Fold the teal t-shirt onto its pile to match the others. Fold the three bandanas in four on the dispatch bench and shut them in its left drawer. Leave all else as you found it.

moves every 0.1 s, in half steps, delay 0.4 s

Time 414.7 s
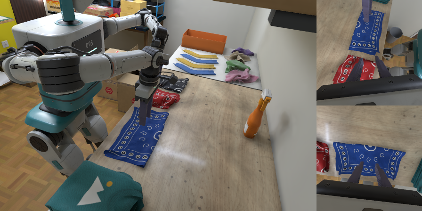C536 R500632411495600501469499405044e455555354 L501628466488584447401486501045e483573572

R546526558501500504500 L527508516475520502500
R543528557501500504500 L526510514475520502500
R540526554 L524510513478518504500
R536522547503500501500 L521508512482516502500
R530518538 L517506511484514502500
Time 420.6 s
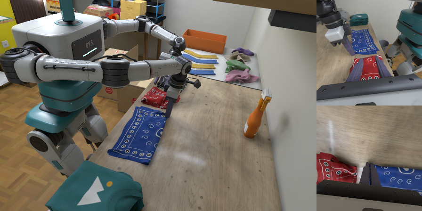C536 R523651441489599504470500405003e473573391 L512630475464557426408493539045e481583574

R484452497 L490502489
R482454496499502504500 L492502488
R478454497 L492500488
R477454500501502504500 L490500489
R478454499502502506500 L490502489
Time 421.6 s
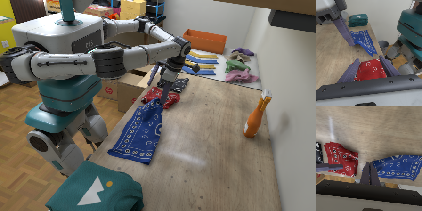C536 R515629440484599505468500405003e471562385 L508631470464557426408492539076e481583574

R489480500 L494502496
R496490499
hold
hold
R500500500
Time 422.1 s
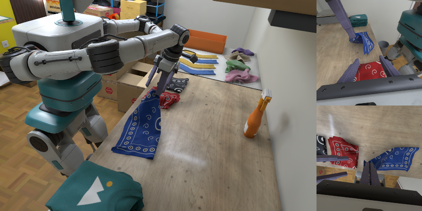C536 R510619439481598507467500406003e469557382 L506631467464557426408493539076e482582573

hold
hold
hold
hold
hold
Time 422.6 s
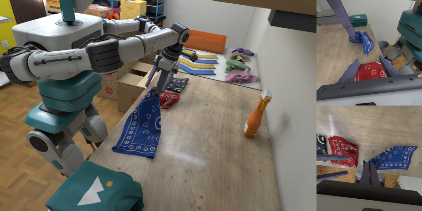C536 R509618439481598507467500406003e469556382 L506631467464557426408492539076e481582573

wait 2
L495504487
L491508474503500501500
L485514458
L483518451
L480520448
L480520448
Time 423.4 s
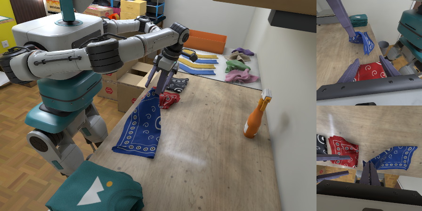C536 R509618439481598507467500406003e469556382 L505632465464557426408492539076e482582573

L481520447
L482518449e527500467
L483514457e522502471
L489510468e514504480
L492506484
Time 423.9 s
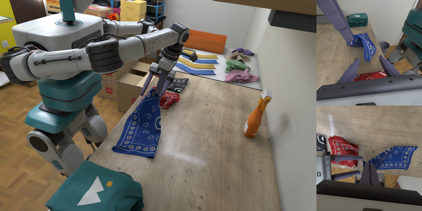C536 R509618439481598507467500406003e469556382 L500637452463557427408491539076e488585567

hold
hold
L503500501
L503500501500500500491
L500500500
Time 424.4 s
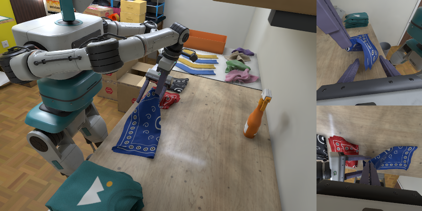C536 R509618439481598507467500406003e469556382 L497640443463557427408491539076e493586560

hold
hold
hold
L500500500500500500491
hold
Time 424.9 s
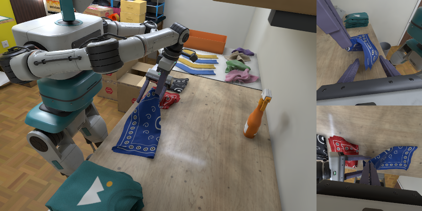C536 R509618439481598507467500406003e469556382 L497640443463557427408492539075e493586560

L500500500500500500491
hold
L500500500500500500491
hold
L500500500500500500491
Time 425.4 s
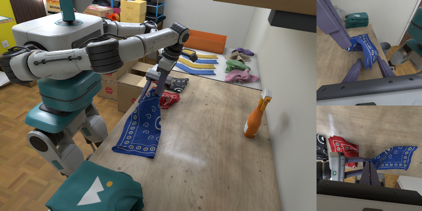C536 R509618439481598507467500406003e469556382 L497640443463557427408492539050e493586560

hold
L500500500500500500491
hold
L500500500500500500491
hold
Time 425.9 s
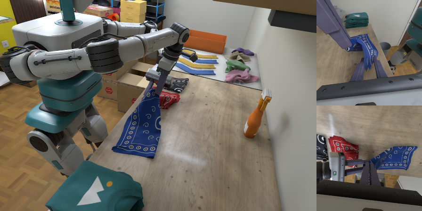C536 R509618439481598507467500406003e469556382 L497640443463557427408492539031e493586560

L500500500500500500494
hold
L500500500500500500497
hold
hold
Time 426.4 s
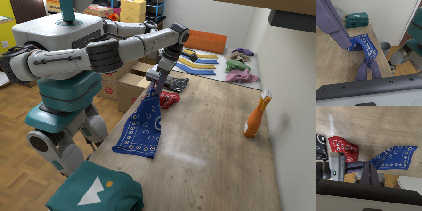C536 R509618439481598507467500406003e469556382 L497640443463557427408492539004e493586560

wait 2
R499498498500504500500 L501496502501500497500
R499496496501506502500 L503492501
R499494496501508502500 L503490501503500497500
R499492496500510500500 L505488502504498494500
R497490492500512500500 L505484502506498492500
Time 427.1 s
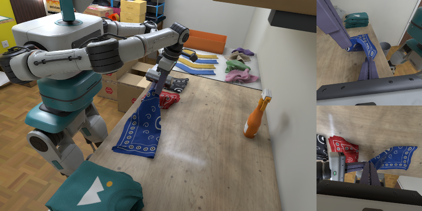C536 R509618439481598507467500406003e469556382 L497640443463558427408492539002e493586560

R495488491503514501500 L503480503506498492500
R497486491503516501500 L506478504506498492500
R498486488501520502500 L506476504507498491500
R496484489501522502500 L508470506509496488500
R495482487501522502500e487482481 L508466506508496487500
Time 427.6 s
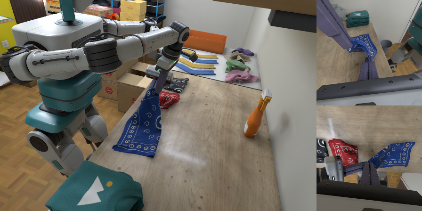C536 R509616438481598509458500409003e468555380 L498636444468562429408495538002e493583561

R495480487500524500500 L508466506508496487500
R495480485501524502500 L508466506509498488500
R495482485501524502500 L508466506511498488500
R497480486501526502500 L510466505510496486500e498460494
R495480487501526502500 L510466503508496487500
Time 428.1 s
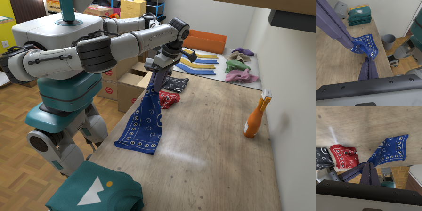C536 R507611434483597514439500421003e464551374 L500627445478571433406503534002e492574562

R495482485503524501500 L511464500508496487500
R497482484503524501500 L509462497511498488500
R497480484501524502500 L511462494513498489500
R497478486502524499500 L511462494513496489500
R498478488503524497500 L512460492511496490500
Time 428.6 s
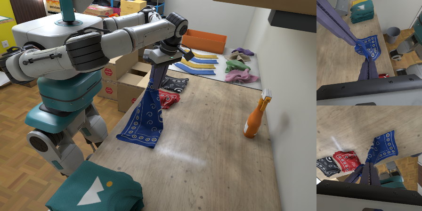C536 R506606430485597519422500437003e461549368 L503618447489579439406512532002e492565561

R500476487504522492500 L513460489511498490500
R502476487506522492500 L513460489513498489500
R502474487507522491500 L514460491513496489500
R502474487507522491500 L514458491513496489500e498454465
R502474489506522492500 L512458492512498487500e496454465
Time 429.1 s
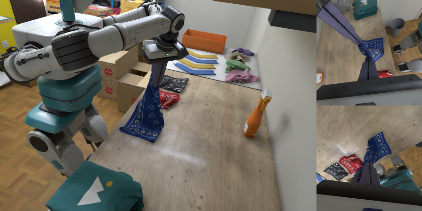C536 R506601427491597523411502454003e457547363 L505608445498585448407517531002e493557555

R502474489506522492500 L511460490512498487500e496458465
R502474487505524490500 L512460492511496490500
R502474487505524490500 L514460491511496490500
R502474487506522492500 L513460489513498489500
R502474487506520492500e468486482 L515460488513498489500
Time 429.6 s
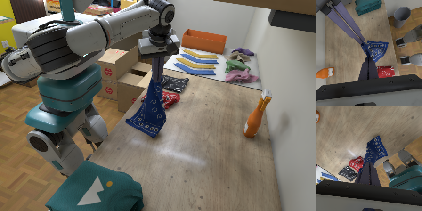C536 R506594423504595529404512474003e449544355 L509597442509591459408523531002e494546545

R503474484506522492500 L517462488511496490500
R504472486505524490500 L519462489509496490500
R502472487505522490500 L523464486509496490500
R503472484507520491500 L526464483510496492500
R510470480507520491500 L527466480510496492500e487476451
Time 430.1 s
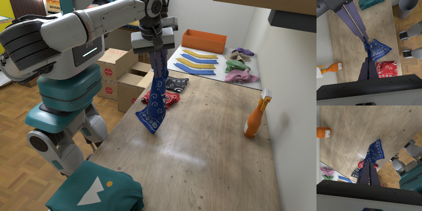C536 R507586420519593532402522496003e441540349 L513586439519594470410528532002e493537534

R516468480508518493500 L528466482508496493500e486478454
R522464478508514493500 L526468484506496494500e487482458
R526462476508510493500 L523472486506498494500
R527466476508508493500 L521476486506498494500
R526470478509508495500 L517480488507498495500
